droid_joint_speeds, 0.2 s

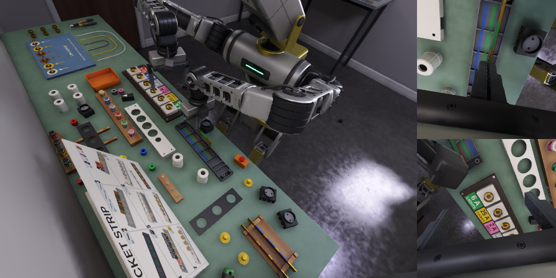R joints 123 62 -98 129 115 -97 1, 311 -219 206, 0 0 -100, 92 -40 0, 110. L joints 110 1 -103 103 107 -74 -4, 318 -69 105, 0 0 -100, -98 20 0, 2. Torso joints 388. Base. Camera 710 278 696, -50 -36 -79, -67 74 9

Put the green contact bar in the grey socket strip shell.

[-0.01, -0.01, 0.00, -0.01, 0.00, 0.00, -0.01, 0.00, -0.01, -0.01, 0.00, 0.00, 0.00, 0.00, 0.00, 1.00, 0.000, 0.000, 0.000, 0.17]
